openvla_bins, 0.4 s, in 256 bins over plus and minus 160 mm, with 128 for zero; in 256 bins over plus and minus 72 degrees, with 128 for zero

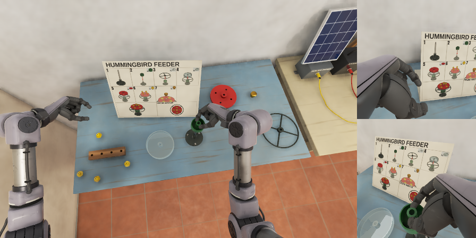R 85 14 685, -56 49 67, -23 -87 45, 6, tips 14 32 124, 22 60 125, 5 45 63, -12 43 55, -28 40 51. L -363 -25 684, 63 28 73, 15 87 -46, 20, tips 15 -22 124, 23 -71 125, 5 -44 75, -11 -40 66, -27 -38 60. Base. Camera 855, 0 -36 -93

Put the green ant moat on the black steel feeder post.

127 133 139 126 129 128 0 128 128 128 128 128 128 128 128 128 128 128 128 128 128 128 128 128 128 128 128 128 53 128 128 128 128 128 128 128 128 128 128 128 128 128 128 128 128 128 128
